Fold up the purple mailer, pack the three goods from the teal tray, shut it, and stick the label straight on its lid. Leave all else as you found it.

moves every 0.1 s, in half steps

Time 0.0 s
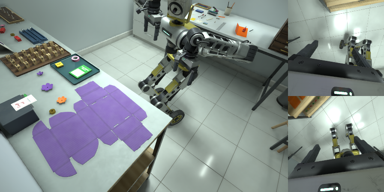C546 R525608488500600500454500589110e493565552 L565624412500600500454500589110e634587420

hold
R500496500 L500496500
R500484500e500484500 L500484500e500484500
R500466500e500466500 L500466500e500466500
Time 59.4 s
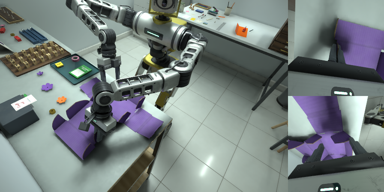C546 R475633403507594467561522576082e426565475 L472641330486597482422500562002e545586370

R475502476 L523498528508502495500
R477506474499502503500 L524496530505502497500
R479508478 L521498529
R480510480 L518500524
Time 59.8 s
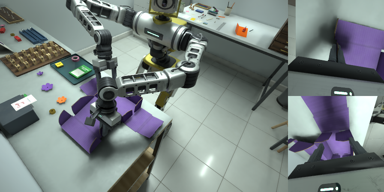C546 R471632398507594467562521576082e426566474 L477639336488598484422500562002e550585368

R483510485 L513502520
R487512491501500502500 L509504514e516490495
R492518495510500494500e502508489 L504504510e508494497
R494524499521500484500
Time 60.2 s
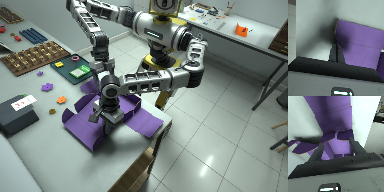C546 R469633396510595470563517576081e427568473 L478639338488598484422501562002e554583367

R497528499526498481500 L499504503
R497526499521498484500
R498520501512498493500
R499516503504500500500
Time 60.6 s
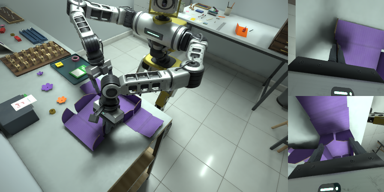C546 R469635396521596484563499578082e427572469 L478639338488598484422500562002e554583367

hold
hold
R499516503503500501487 L498504501502504499528
L497504499
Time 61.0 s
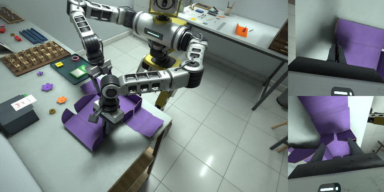C546 R469635396521596484563499578069e427572469 L478640338489598485422501563022e554583367

L497502499501502502500
L497496499498500504500
L499464498486500511500
L503430501475502520500
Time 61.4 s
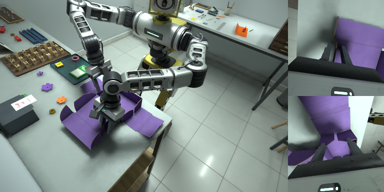C546 R469635396521596484563499578068e427572469 L478635338483596478422500563030e556582366

L516404518474502523500
L535400540480500517500
L552404564486500511500
L568422570491500508500
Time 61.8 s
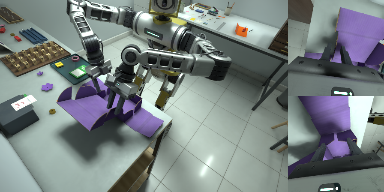C546 R469635396521596484563499578068e427572469 L486614348471589465423500564030e572572365

L585468541508500505500
L599514499524502501500
L604538477532504499500e605536502
L604540474532504499500e599534511
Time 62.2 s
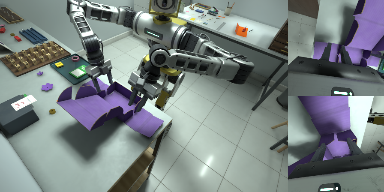C546 R469635396521596484563499578068e427572469 L507616349469593480424489564030e593575365

L603536475532504499500
L603540475532502499500
L594550473531502504500
L580564473527502509500
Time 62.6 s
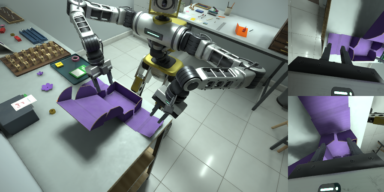C546 R469635396521596484563499578068e427572469 L528625344466594502426472561030e611583370

L561580469524502516500
L543586471522502519500
L523558481513500513500
hold
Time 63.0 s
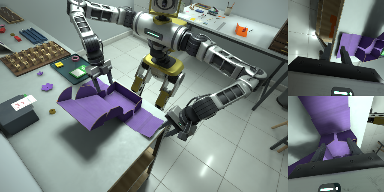C546 R469635396521596484563499578068e427572469 L536639339456589513430457557030e619590374

hold
hold
hold
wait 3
L497502499
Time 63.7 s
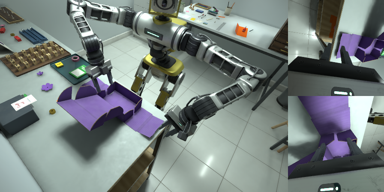C546 R469635396521596484563499578068e427572469 L536638340457589513430458557030e619590374

hold
L499502498
hold
L500504500499500498470
L500526507490498488500
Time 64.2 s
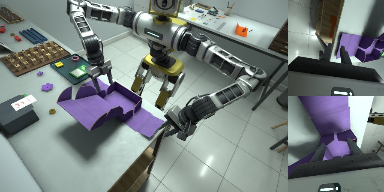C546 R469635396521596484563499578068e427572469 L536639340458590511429459558012e619590374

L499548513481498477500
L490552518485498481500e483496492
L480540520
L477518517501500502500
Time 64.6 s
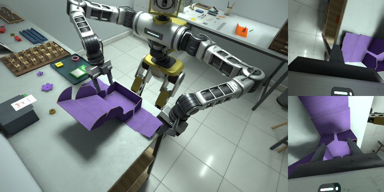C546 R469635396521596484563499578068e427572469 L533649344468595504425472560000e616589372

L481500515505500508500
L479482516515500519500
L476474518520502525500
L468474525517502520500
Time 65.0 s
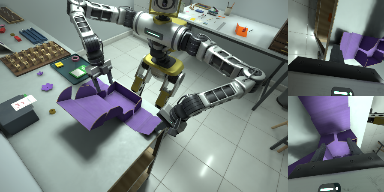C546 R469635396521597484563499577068e427572469 L530645346457590511428459557000e618590373

L466480529511502510500
L468490527506500506500
L468500525503500505500
L474514519
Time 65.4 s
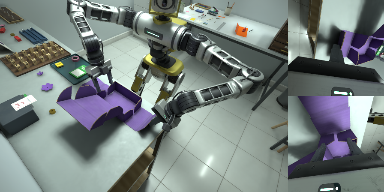C546 R469635396521596484563499577068e427572469 L523643352452586515431452554000e616590372

L479520516
L475498520497502495500
L470468524495500492500
L463452528495500492500
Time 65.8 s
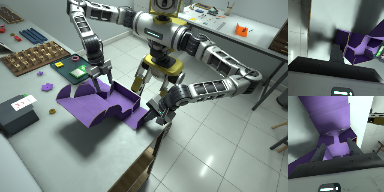C546 R469635396521597484563499577068e427572469 L519640355455588514430455556000e612589370

L467456526493500493500
L477476517
hold
hold
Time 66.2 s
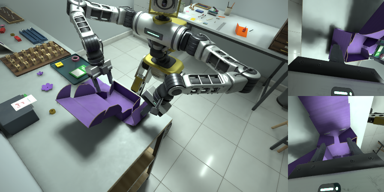C546 R469635396521597484563499577069e427572469 L514634359458590511428460557000e608587368

L493498504499500498530e494488499
L486496509
L476494518
L472494523503500501500
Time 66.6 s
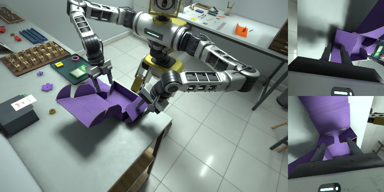C546 R469635396521597484563499577069e427572469 L512633361459590510428461557030e606585367

L470496524504502502500
L473500522503500505500
L476506518507500507500
L477510517508500509500
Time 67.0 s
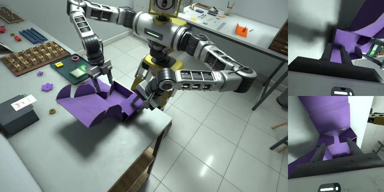C546 R469635396521597484563499577069e427572469 L505633366455588514430455555030e602585366

L481514515
L483516511
L486518504488498496500
L488516496475494490500
